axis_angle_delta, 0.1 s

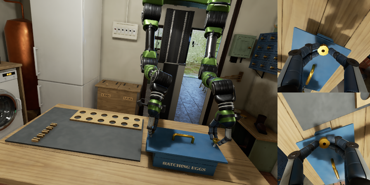R 650 -146 120, -3 1 -100, -97 26 4, 20, tips 0 -19 144, 12 17 146, -12 19 145. L 658 156 120, -4 -2 -100, 96 28 -4, 21, tips 0 20 145, 12 -18 146, -12 -19 146. Base. Camera 1277 -205 501, -95 -3 -32, -7 99 12

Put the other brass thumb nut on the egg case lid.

right position: 0.0 0.0 -0.3; rotation: 0.00 0.00 -1.00 13.5; gripper: 0.5; thumb: 0.0 1.3 -0.5; index: 0.0 -0.9 -0.3; middle: 0.0 -1.3 -0.5
left position: 0.0 0.0 -0.2; rotation: 0.04 0.01 1.00 13.5; gripper: 0.6; thumb: 0.0 -0.9 -0.3; index: 0.0 0.8 -0.3; middle: 0.0 0.6 -0.2
base: 0.0 0.0 0.0
